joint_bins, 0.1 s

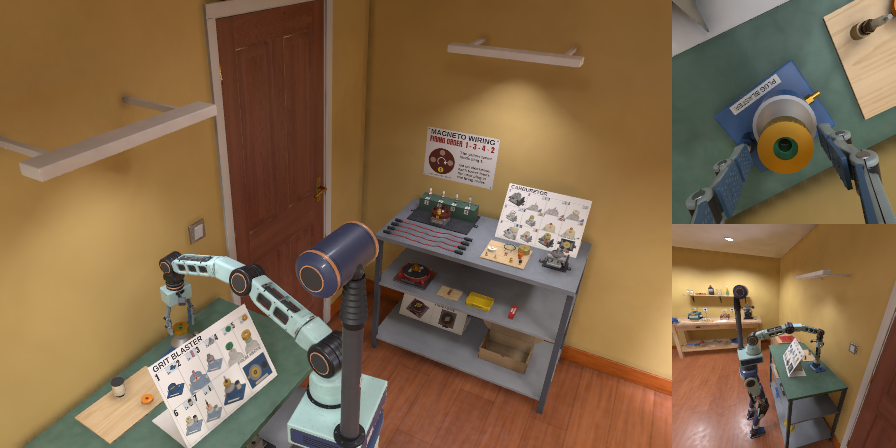R joints 19 67 17 39 -16 73 -165, 708 -168 977, 3 -1 -100, 40 92 0, 75. Torso joints 429. Base. Camera -415 1130 2307, 32 -82 -48, -93 -37 1

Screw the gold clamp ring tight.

128 128 129 129 127 127 120 139 128 128 128 128
